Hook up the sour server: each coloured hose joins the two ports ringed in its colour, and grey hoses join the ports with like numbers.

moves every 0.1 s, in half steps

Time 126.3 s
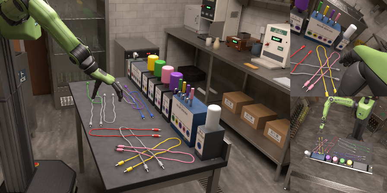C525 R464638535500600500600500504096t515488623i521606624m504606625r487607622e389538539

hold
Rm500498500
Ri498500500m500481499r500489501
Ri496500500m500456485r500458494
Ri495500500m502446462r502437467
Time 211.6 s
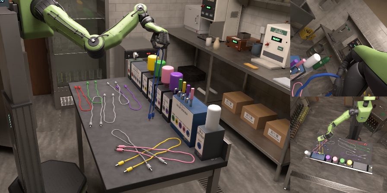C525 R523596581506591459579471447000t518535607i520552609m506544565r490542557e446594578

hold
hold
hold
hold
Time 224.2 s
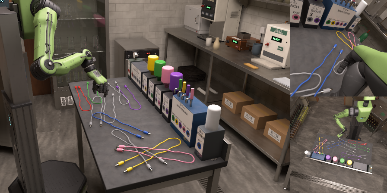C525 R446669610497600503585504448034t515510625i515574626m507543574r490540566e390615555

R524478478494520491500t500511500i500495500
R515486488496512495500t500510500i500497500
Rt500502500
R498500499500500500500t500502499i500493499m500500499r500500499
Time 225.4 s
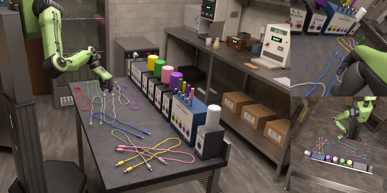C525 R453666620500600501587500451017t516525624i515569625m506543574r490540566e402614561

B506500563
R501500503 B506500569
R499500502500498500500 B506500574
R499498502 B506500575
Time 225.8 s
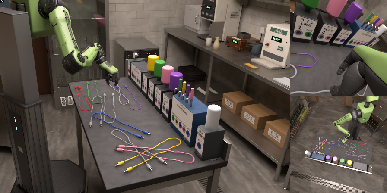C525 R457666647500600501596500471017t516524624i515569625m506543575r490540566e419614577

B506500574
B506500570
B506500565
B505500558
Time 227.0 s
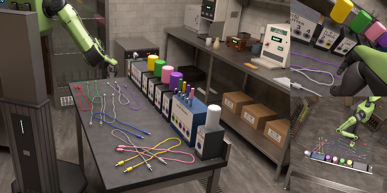C525 R452667677500600500600500500017t516525624i515569625m506543575r490540566e438614604

B451501492
B444501492
B439501493
B437501494
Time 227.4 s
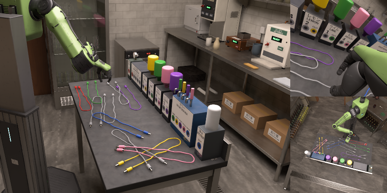C525 R444666650500600501600500498017t516525624i515569625m506543575r490540566e430614579

B436501493
B438501494
B443500494
B450500496
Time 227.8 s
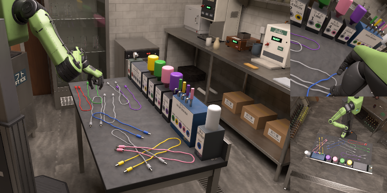C525 R436666622500600501600500496017t516524624i515569625m506543575r490540566e420614552

B459500495
B470500496
B482500497
hold
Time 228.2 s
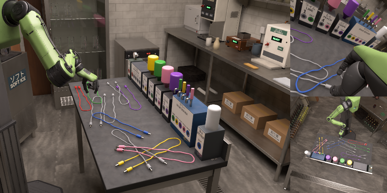C525 R432666610500600501600500495017t516524624i515569625m506543575r490540566e414614538

hold
hold
hold
hold
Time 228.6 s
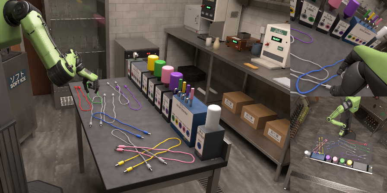C525 R432666611500600500600500495017t516524624i515569625m506543575r490540566e414614538

hold
R500504500
R501520503e500518500
R501536503e500536500
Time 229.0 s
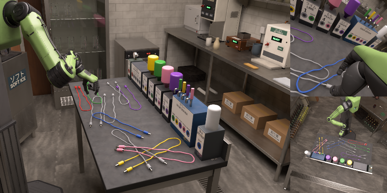C525 R432669611500600501600500495017t516524624i515569625m506543575r490540566e414615538

R498548499e498546499
R498552499e496546499
R498548499e497546501
R497538501e502542501
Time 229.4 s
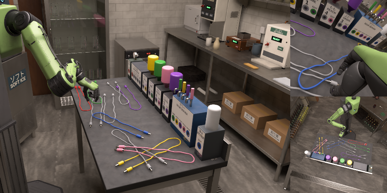C525 R432680611499600501600501495017t516524624i515569625m506543575r490540566e414626537

R498524503e504532501
R499508502
hold
hold
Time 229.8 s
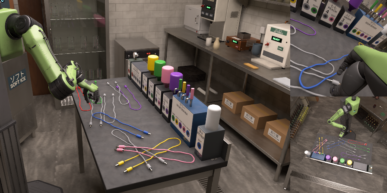C525 R432682611500600501600500495017t516524624i515569625m506543575r490540566e414630538

hold
hold
R513502494501510498500
R528504490502520494500
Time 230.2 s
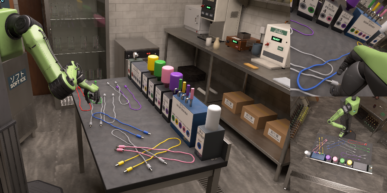C525 R434682610501600501599499490017t516524624i515569625m506543575r490540566e415630538

R538506487504526491500
R544506484505532489500
R548504482505534489500
R548504482504534486500
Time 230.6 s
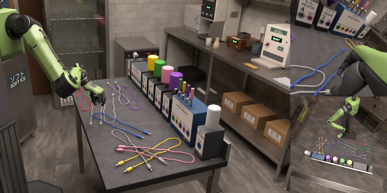C525 R444684607510599503594492467017t516525624i515569625m506543575r490540566e417628540

R549502480504534486500
R548500482506534484500
R548498479507534483500
R548500479507532483500
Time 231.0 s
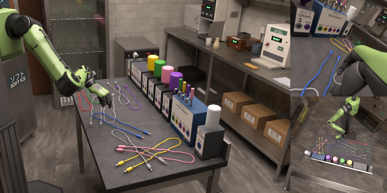C525 R455684602522597504581484443017t516525624i515569625m506543575r490540566e420628542

R548500479507532483500
R549498480507532483500
R549498480507532483500
R549500480508532481500
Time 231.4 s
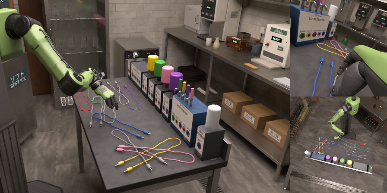C525 R466684598535594502562478424017t516525624i515569625m506543575r490540566e422628545

R548502479508532481500
R549500480507532483500
R551500481507532483500
R550500483507532483500
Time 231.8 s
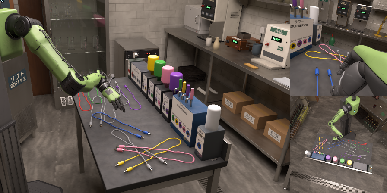C525 R478684593547588497538476411017t516525624i515569625m506543575r490540566e424629549

R550500483507532483500
R548500482507532483500
R547500480506534484500
R547502480507534486500
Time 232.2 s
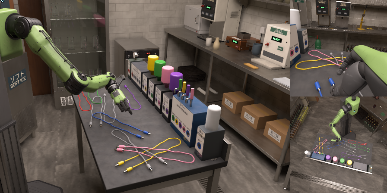C525 R489684589555583488511478403017t516525624i515569625m506543575r490540566e426631556

R543508483508534488500
R538518479508534491500
R529536481509530494500
R520554484511524498500
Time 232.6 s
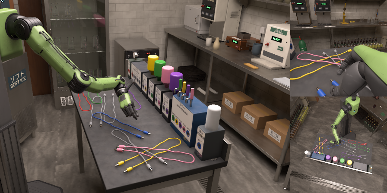C525 R497690584556580480487485402017t516525624i515569625m506543575r490540566e427634566

R509556489509514501500
R499550494508506503500
R497530498
R497510501502500501500
